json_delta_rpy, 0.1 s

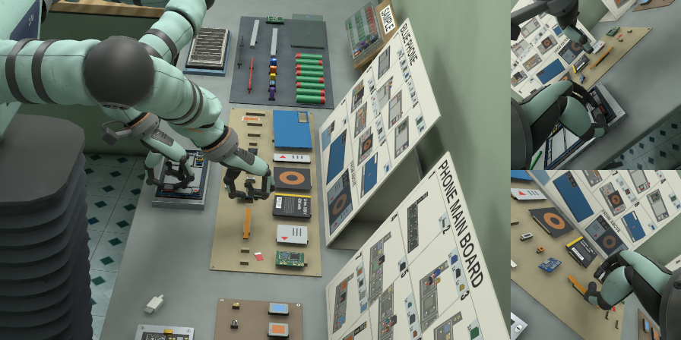R 515 -121 47, 0 1 -100, 100 4 0, 4, tips 15 28 90, 15 52 92, 5 36 62. L 368 -56 20, -2 -9 -100, -100 0 2, 9, tips 15 -24 90, 15 -54 92, 5 -37 53. Base. Camera 530 -1356 853, -1 86 -52, 100 4 5

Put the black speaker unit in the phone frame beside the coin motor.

{"left": {"grip": 0.00, "thumb": {"thumb_x": -0.6, "thumb_y": 2.3, "thumb_z": 1.5}, "index": {"index_x": -0.9, "index_y": -1.9, "index_z": 1.6}}}
